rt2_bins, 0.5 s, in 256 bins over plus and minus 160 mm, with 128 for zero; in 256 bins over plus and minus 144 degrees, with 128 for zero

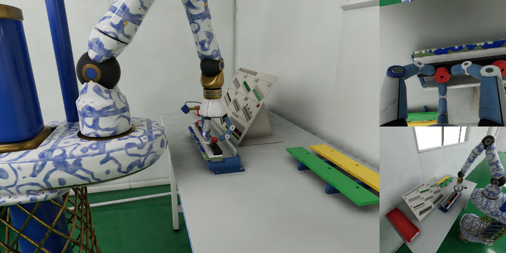R 389 67 78, 0 0 -100, 61 79 0, 36, tips 0 -26 133, 23 13 133, -23 13 132. Base. Camera 176 -765 406, 15 94 -30, 98 -17 -4

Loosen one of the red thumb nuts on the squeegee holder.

0 128 128 128 128 128 72 191 128 128 128 128 128 128 128 128 128 128 128 128
